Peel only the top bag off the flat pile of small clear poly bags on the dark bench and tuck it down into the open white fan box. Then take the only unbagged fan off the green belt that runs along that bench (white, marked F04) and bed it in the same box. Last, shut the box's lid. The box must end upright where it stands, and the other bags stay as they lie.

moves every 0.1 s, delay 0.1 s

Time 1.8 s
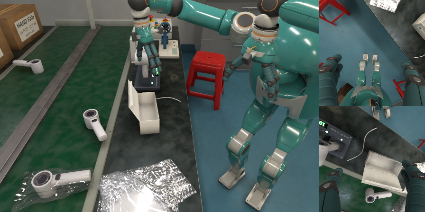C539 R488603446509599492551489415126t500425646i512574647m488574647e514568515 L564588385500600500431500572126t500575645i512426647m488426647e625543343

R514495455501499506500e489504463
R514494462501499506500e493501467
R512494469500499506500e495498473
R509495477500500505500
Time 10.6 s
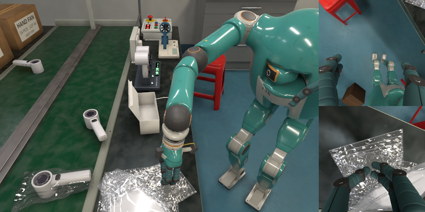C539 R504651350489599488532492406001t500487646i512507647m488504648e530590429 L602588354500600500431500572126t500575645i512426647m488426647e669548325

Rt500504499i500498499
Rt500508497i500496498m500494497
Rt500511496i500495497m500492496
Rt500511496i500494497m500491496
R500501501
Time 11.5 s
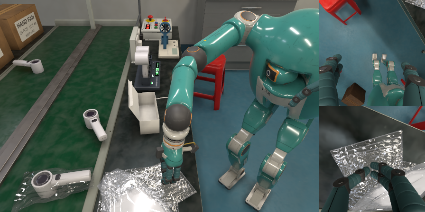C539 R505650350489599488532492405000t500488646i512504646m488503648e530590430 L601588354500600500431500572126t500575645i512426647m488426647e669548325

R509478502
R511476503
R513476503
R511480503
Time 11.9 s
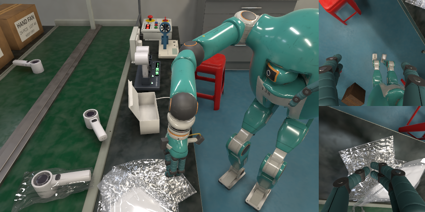C539 R509640351489599487532491406000t500488646i512504646m488503648e527586432 L601588354500600500431500572126t500575645i512426647m488426647e669548325

R508486502
R504493501
hold
hold
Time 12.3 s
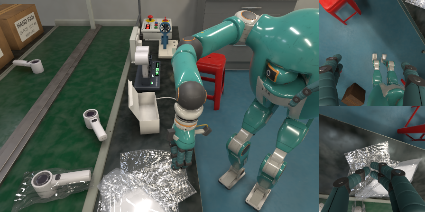C539 R512634352489599487532491406000t500488646i512504646m488503648e526583433 L602588354500600500431500572126t500575645i512426647m488426647e669548325

hold
hold
hold
hold
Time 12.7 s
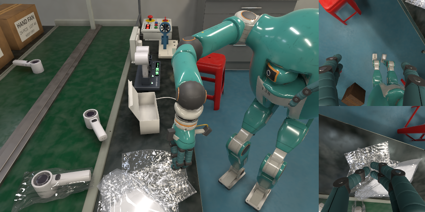C539 R512634352489599488532492406000t500488646i512504646m488503648e526583433 L602588354500600500431500572126t500575645i512426647m488426647e669548325

hold
hold
hold
R504494501500500499500
R509487503500501498500
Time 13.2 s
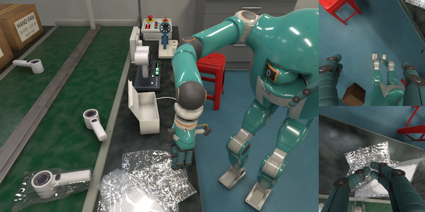C539 R512634352489599488532492406000t500488646i512504646m488503648e526583433 L602588354500600500431500572126t500575645i512426647m488426647e669548325

R515475505500502495500
R518465509501502493500
R512456514503503490500
R504453519505504487500
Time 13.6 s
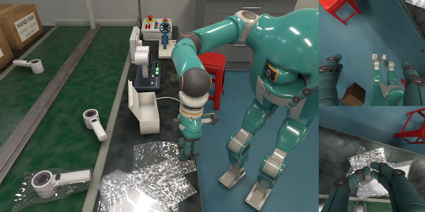C539 R518624354496599488529490405000t500488646i512504646m488503648e524578435 L602588354500600500431500572126t500575645i512426647m488426647e669548325

R498452522506505486500
R496453524507505486500e502471505
R496458529506504487500e496467512
R495464534505503489500e491471522 Le500500500
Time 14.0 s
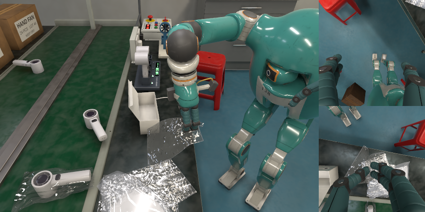C539 R519603364515599496521493402000t500488646i512504646m488503648e524567436 L601589354500600500431500572126t500575645i512426647m488426647e669548325

R494474540504503491500e486476531
R494483542503503492500e484479539
R494491544503502494500e484484541
R494495544502501495500e487484543
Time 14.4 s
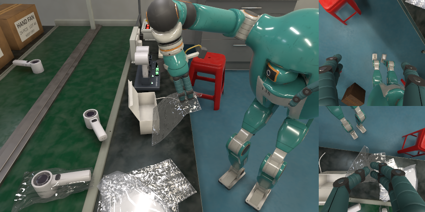C539 R517591381529596500515496401000t500488646i512504646m488503648e519556450 L602588354500600500431500572126t500575645i512426647m488426647e669548325

R494497544502501496500e491483543
R494498545502501496500e495482543
R495497544502501496500e499482542
R495498544502501496500e501484539
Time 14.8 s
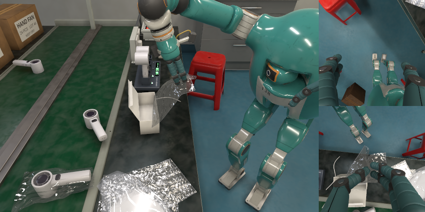C539 R515589401535594502513498401000t500488646i512504646m488503648e514549470 L602588354500600500431500572126t500575645i512426647m488426647e669548325

R495498541502501497500e501492537
R495498537501501497500
R495499530501500497500
R496499524502500498500
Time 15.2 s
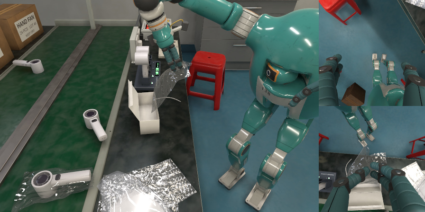C539 R514588419540592503511499401000t500488646i512504646m488503648e515545487 L602588354500600500431500572126t500575645i512426647m488426647e669548325

R498499515
R499499509501500499500
R499500504
hold
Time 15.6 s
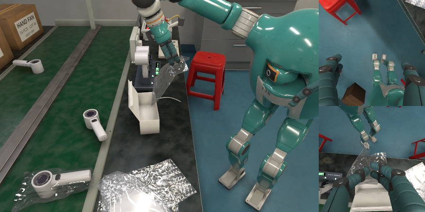C539 R513587427542591505512500401000t500488646i512504646m488503648e515546493 L602588354500600500431500572126t500575645i512426647m488426647e669548325

R500500500
hold
R500500499
R498500497500499500500
R496500494500498500500
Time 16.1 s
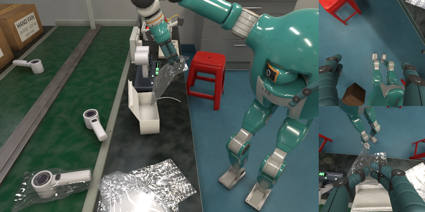C539 R512588427542590505512500401000t500488646i512504646m488503648e515546493 L602588354500600500431500572126t500575645i512426647m488426647e669548325

R494499488500495500500
R492501483500492500500
R491511483500493500500
R491523487500495500500
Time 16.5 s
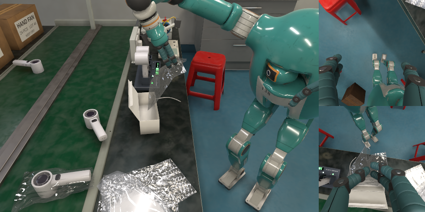C539 R509588421542590509520500402000t500488646i512504646m488503648e514546485 L602588354500600500431500572126t500575645i512426647m488426647e669548325

R493532494
R493534500499500501500
R485530505499503503500
R475524509499505506500
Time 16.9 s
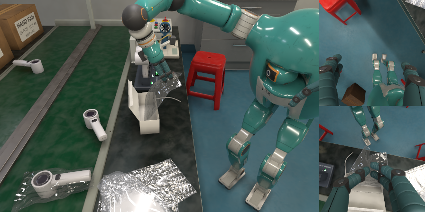C539 R505602419541591509522500403000t500488646i512505646m488503648e512551481 L602588354500600500431500572126t500575645i512426647m488426647e669548325

R470520511499507508500
R470519512498507510500e499501512
R478524509498505512500
R487530506498503513500
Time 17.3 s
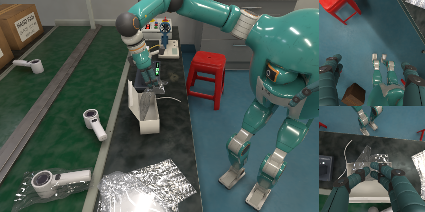C539 R492611424530595504513500401000t500488646i512505646m488503648e511553486 L601588354500600500431500572126t500575645i512426647m488426647e669548325

R493535504498501513500
R496535503498500512500
R497535502499500510500
R498534502499500508500
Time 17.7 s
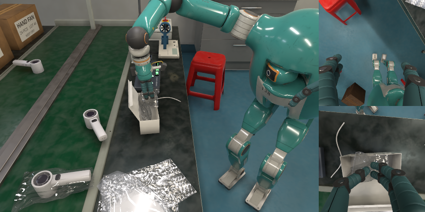C539 R489627425511599501511500401000t500488646i512505646m488503648e511556492 L602588354500600500431500572126t500575645i512426647m488426647e669548325

R498534503499500506500
R497533503499500504500
R497532502500500503500e498507496
R499530502500500503500
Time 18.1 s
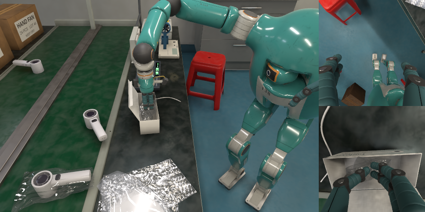C539 R488641426503600500511500401000t500488646i512505646m488503648e510560493 L602588354500600500431500572126t500575645i512426647m488426647e669548325

R499521501
R499513501499500501500
R499507501
hold
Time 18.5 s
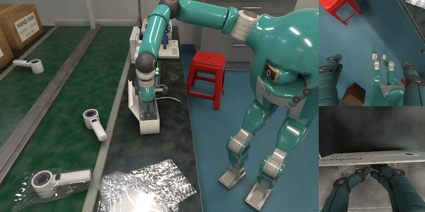C539 R487650426500600500511499401000t500488646i512505646m488503648e509562492 L602588354500600500431500572126t500575645i512426647m488426647e669548325

hold
hold
hold
hold
